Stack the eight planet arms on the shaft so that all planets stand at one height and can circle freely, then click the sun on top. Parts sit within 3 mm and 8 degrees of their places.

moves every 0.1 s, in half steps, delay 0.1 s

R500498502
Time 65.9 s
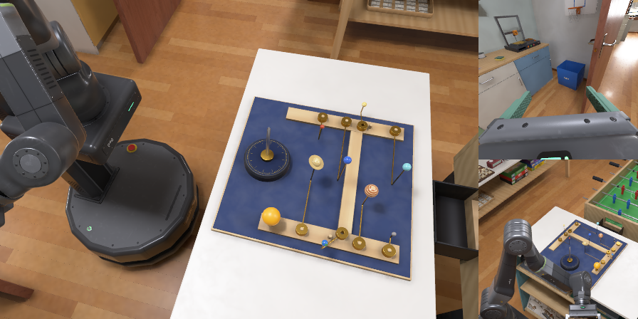C559 R374623291414535462460499592110e401534366

R510500508
R526502515500496498494
R549506527502492498500
R571510540502488496495
R587512546502484494500
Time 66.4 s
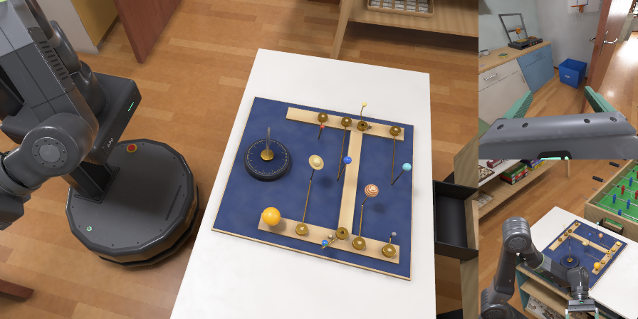C559 R385625296417537458454499589099e404534370

R593512548502482494494
R593512550504482494500
R593512550506482494495
R595512550506480492500
R595514550506478492494
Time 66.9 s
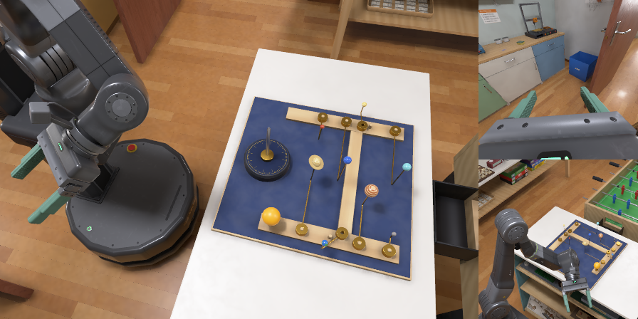C559 R411628309428543445439499579088e411533380

R593514550506478492500
R595514548506476492495
R595514548508476494500
R595514548508476494494
R595514548508474492500
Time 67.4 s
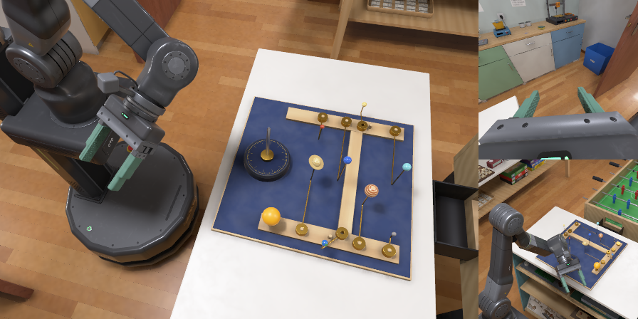C559 R440633324447551432421499561071e418534389

R595514548508474492495
R595512548510474494500
R597514548510474494494
R595514548510472494500
R595514548510472496495
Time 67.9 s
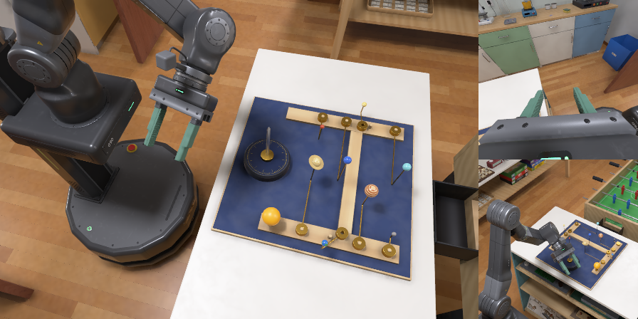C559 R464636336466558426409499542060e425536396

R595512548510474496500
R597514546510472496494
R595514546510472496500
R595512548510474496495
R595512548512474498500
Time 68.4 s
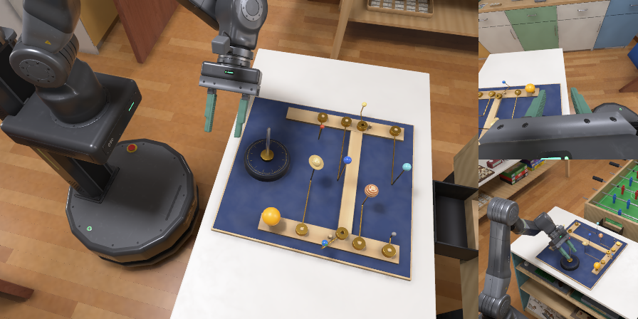C559 R491640349486565426402500518044e433540402

R595514548512472498494
R595514548510472498500
R593512548510474500500
R593512546510476500500
R595512548510476500500
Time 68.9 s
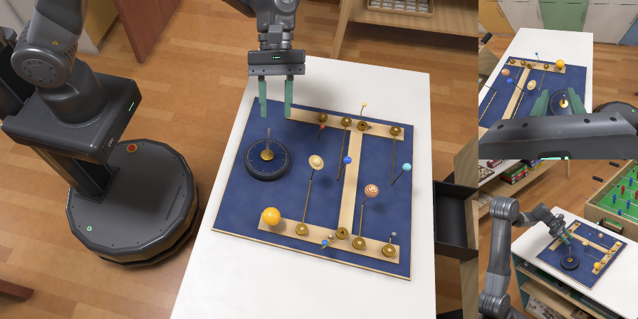C559 R518644362504573431400499493038e443547407

R595512548508476500500
R593512548508476500500
R593516548508476500500
R591520546510478500500
R589528546508480502500
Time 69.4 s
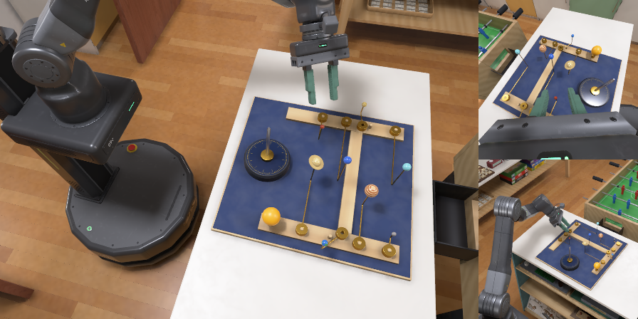C559 R544649375517578440404499472038e455557411

R587540544508480502500
R573556536506480502500
R557570527506482500500
R534568517506488500500
R514554508504494500500
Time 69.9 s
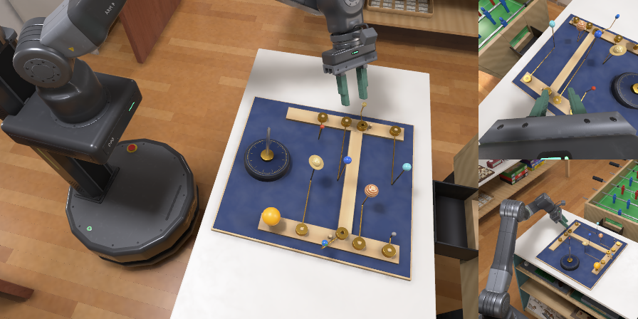C559 R563666385525582448410499456038e468573415

R502532500
R498516498500498498500
R496506498
hold
R498500498
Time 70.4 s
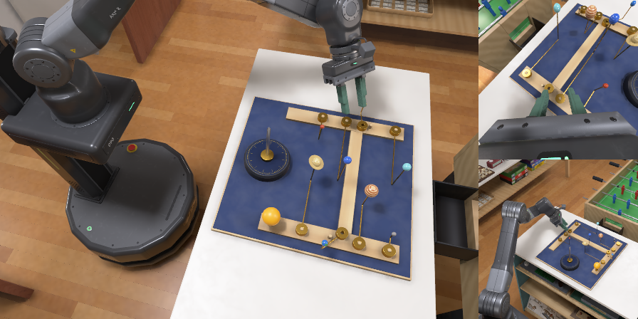C559 R563670385526582449411500455038e470575415

hold
hold
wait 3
R496496498
hold
R496496498
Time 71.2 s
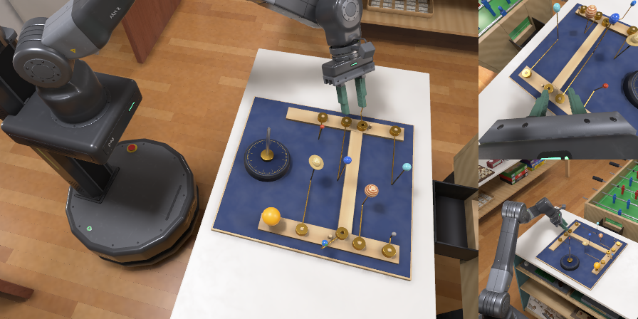C559 R563670385526582449411500455038e470575415

hold
hold
R498500498
R496510500
R496522502
R496538502
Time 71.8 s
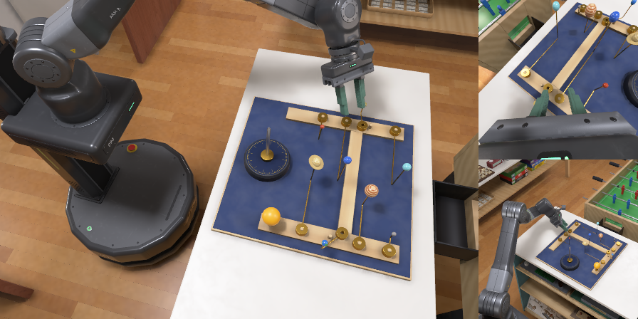C559 R563672385526582449411500455038e470576415

R496548500
R496548500
R498536500
R498522500
R498510498
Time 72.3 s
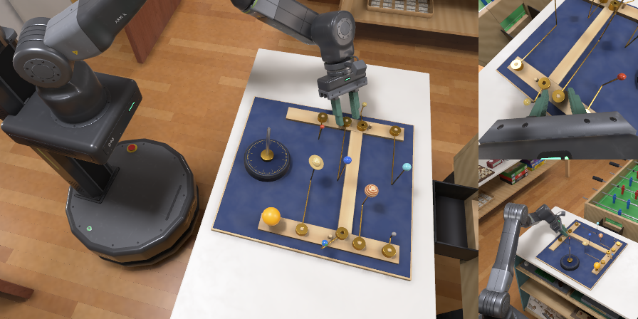C559 R563684385526582448411500455038e474581416

R498504498
hold
hold
R498496500500500500462
hold
R498498498
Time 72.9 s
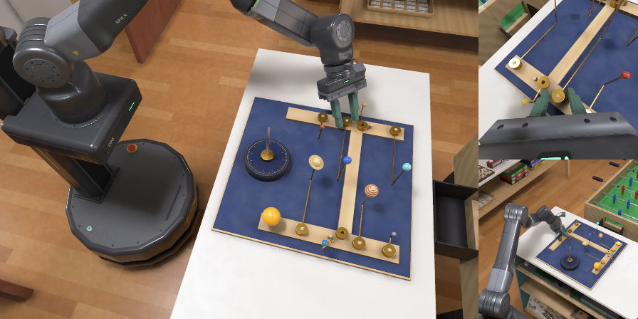C559 R563684385526582448411500455026e474582416

hold
hold
hold
R496480498
R496456498
R488424494
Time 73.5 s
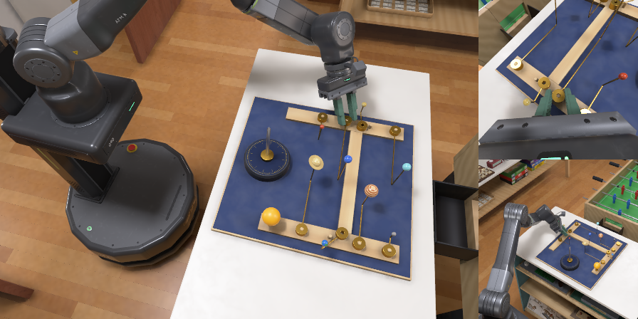C559 R562678385526582449411500455025e473579415

R478406489500502500500
R457404477500508500500
R437414465500516500500
R423428458498522500500
R415440454498522500500
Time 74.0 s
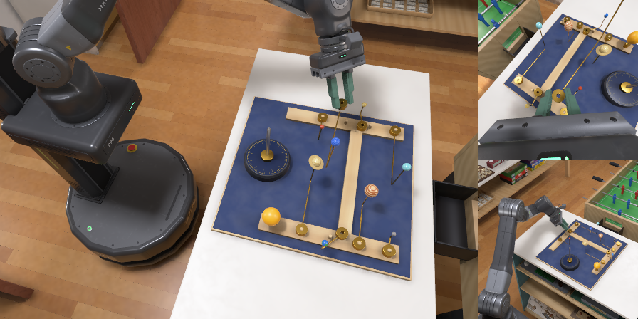C559 R547655377520581445406500467025e459561412

R409452452498524500500
R405458448498524500500
R403462448498522502500
R403464448498520502500
R403472448498514500500
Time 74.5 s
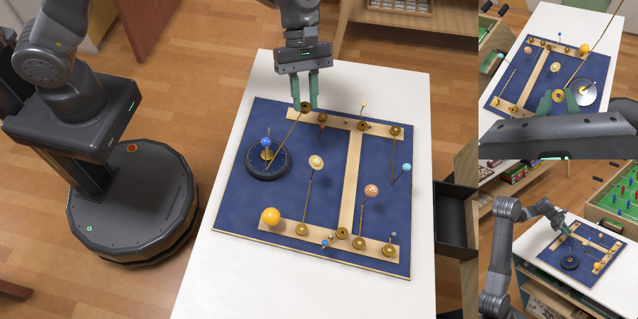C559 R524645365509581442401500484025e443547406

R409484452498508500500
R435504467
R466522483
R486522492
R494512498
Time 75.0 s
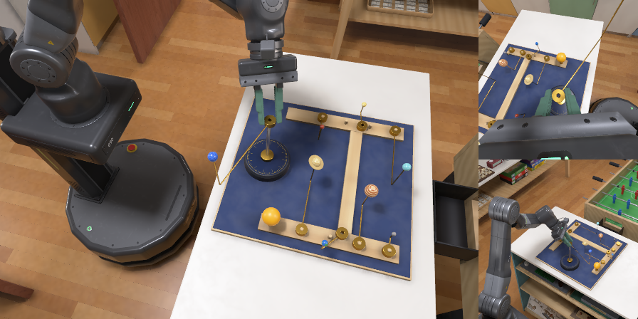C559 R509647357507580441401500488025e436542402

R498504500
hold
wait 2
R498500500
R498504500
R498510500
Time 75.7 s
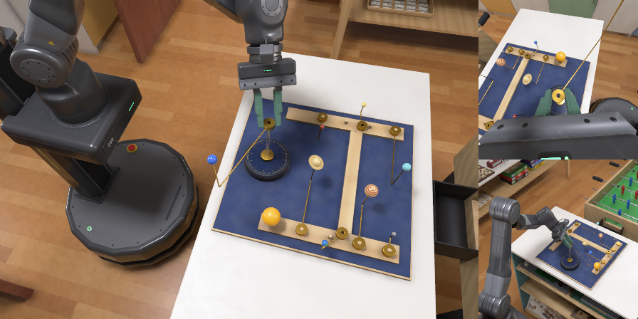C559 R509648357507580441401500488025e437542402

R498514500
R498520500
R498528500
R498544500
R498560500
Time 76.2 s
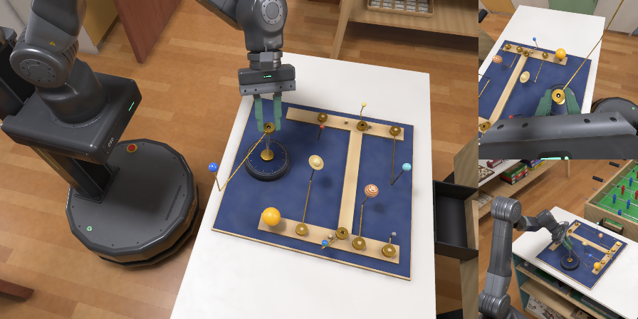C559 R509654357507580441401500488025e441545402

R498570498
R498570498
R498568498
R498564498
R496542498
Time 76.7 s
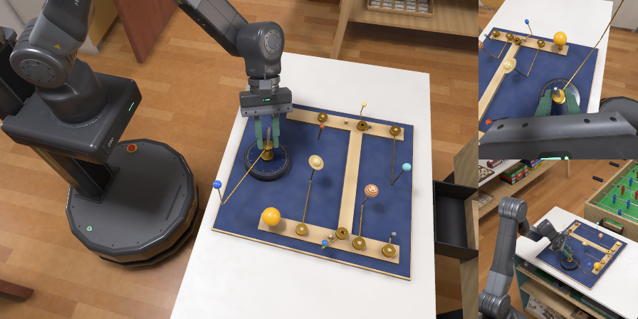C559 R509673357507580441401500488025e453554401

R496518498500502500512
R498504498
hold
hold
hold
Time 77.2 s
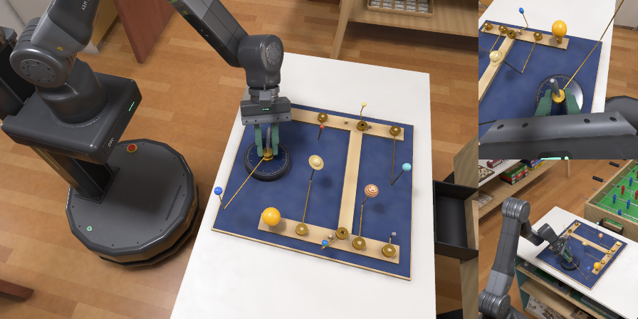C559 R509677357506580441401500489037e455556401

R498498500
hold
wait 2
R498480500
R498460500
R498432500
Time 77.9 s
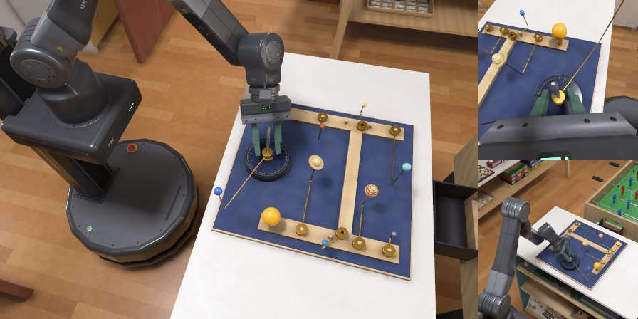C559 R509672357506580441401500489037e452553401

R498410500
R500398500500498500500
R506396502500496500500
R528408507500490500500
R554428515498486500500
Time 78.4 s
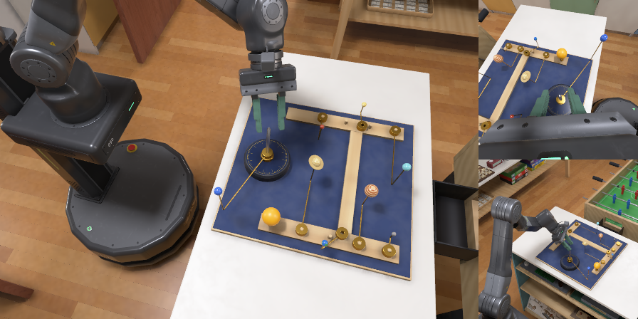C559 R512647358509580441401500484037e437543402

R578468518498482500500
R593506522498480500500
R597530524498480498500
R595540526498478498500
R593542524498476498500
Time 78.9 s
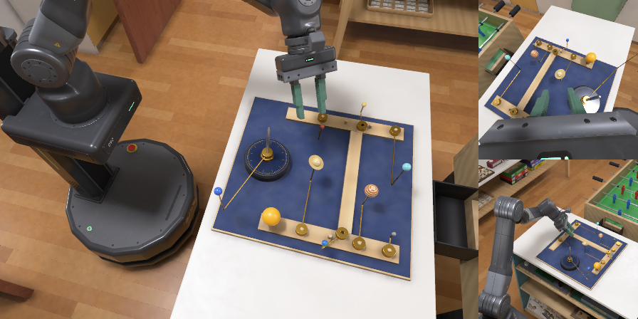C559 R537649364520579443406499467037e450552405

R595542524498476498500
R595542524498476498500
R593542524498474496500
R593542524498474496500
R595542524500476498500
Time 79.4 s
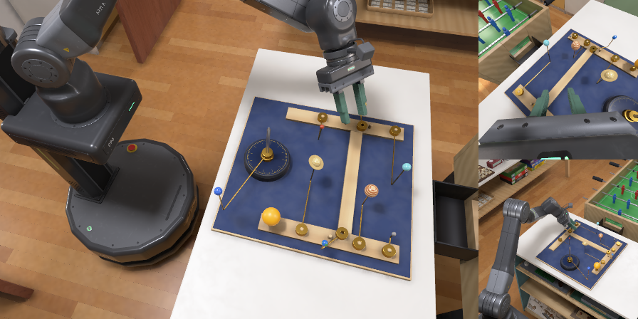C559 R563660370533578447416499446037e466568407

R595542524500478498500
R593542524498480496500
R589540524498482496500
R583538522500484498500
R556536515500488498500
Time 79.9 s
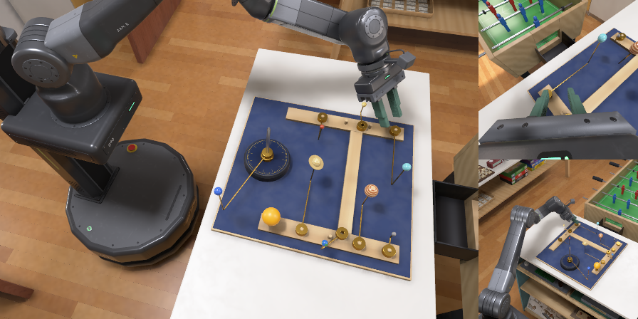C559 R590673378543577453427499431037e480591410

R528532505
R510518500
R500510498
R498504498
hold
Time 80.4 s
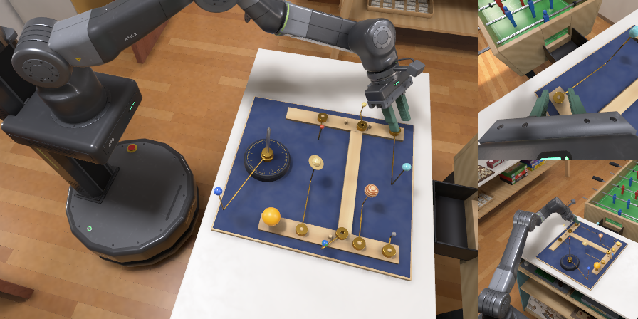C559 R593677378545577454428499430037e482598410

hold
hold
R498508500
R498520500
R498524500500498500500
R498520498
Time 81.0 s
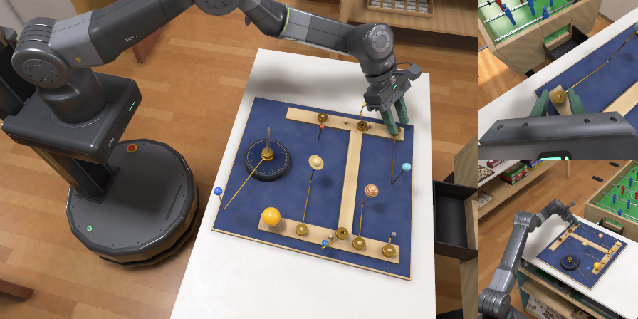C559 R593682378545577454429499430037e483600410

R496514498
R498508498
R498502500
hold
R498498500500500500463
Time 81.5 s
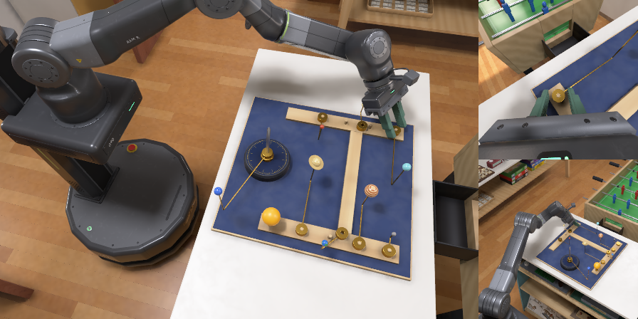C559 R593684378545577454429499430037e483601410

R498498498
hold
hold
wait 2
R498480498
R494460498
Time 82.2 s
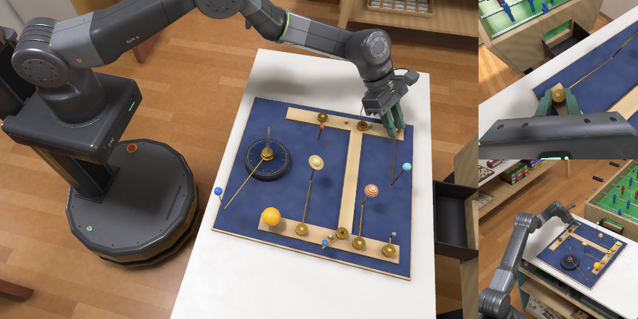C559 R593683378545577454429499430025e483600410

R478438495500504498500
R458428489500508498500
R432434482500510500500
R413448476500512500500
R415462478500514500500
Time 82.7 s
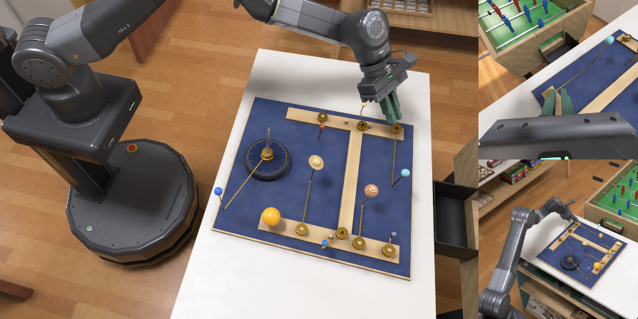C559 R582668375543576451425500434000e474579408

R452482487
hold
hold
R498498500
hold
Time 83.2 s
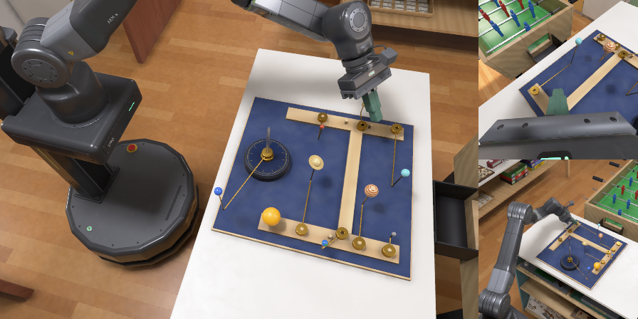C559 R574665373540576449422500438000e471575408

R500498500500500500537
R508496502
R520496504502498498500
R542502509508494494500
R562510515514490492500
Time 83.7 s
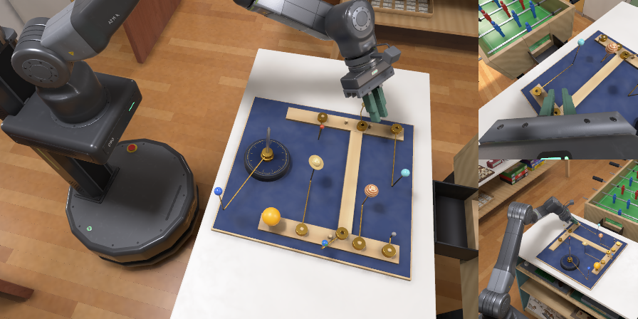C559 R579664374543577452423503436037e473578408

R566524516516488492500
R560534515516488492500
R536536507510492494500
R512530502504496496500
R500518500
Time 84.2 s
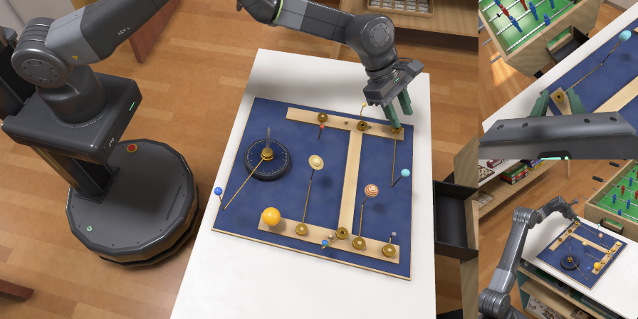C559 R592673377550579464429514431037e479589407

R498510498
hold
hold
R498498500
hold
R498500500
